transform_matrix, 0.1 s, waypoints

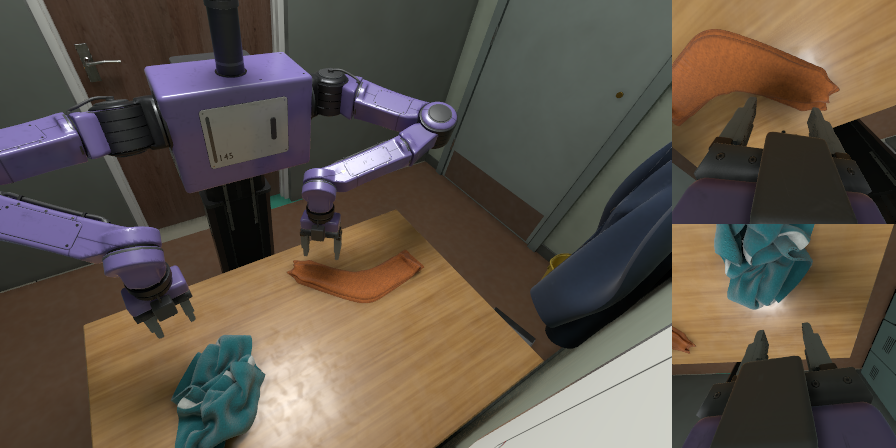R 402 -272 976, 3 2 -100, 12 -99 -2, 50. L 324 105 901, 14 1 -99, -63 -77 -10, 75. Base. Camera 811 -199 1597, -58 40 -71, 50 86 8
right matrix: 0.992 0.120 0.032 0.402 0.120 -0.993 0.021 -0.272 0.034 -0.017 -0.999 0.976; gripper: 0.050
left matrix: 0.760 -0.635 0.139 0.324 -0.642 -0.767 0.009 0.105 0.101 -0.096 -0.990 0.901; gripper: 0.075
base: 0.000 0.000 0.000

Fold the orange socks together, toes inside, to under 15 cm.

right matrix: 1.000 0.004 -0.002 0.419 0.004 -1.000 -0.003 -0.338 -0.002 0.003 -1.000 0.991
left matrix: 0.664 -0.746 0.048 0.304 -0.748 -0.663 0.041 0.059 0.001 -0.063 -0.998 0.903
base: 0.000 0.000 0.001
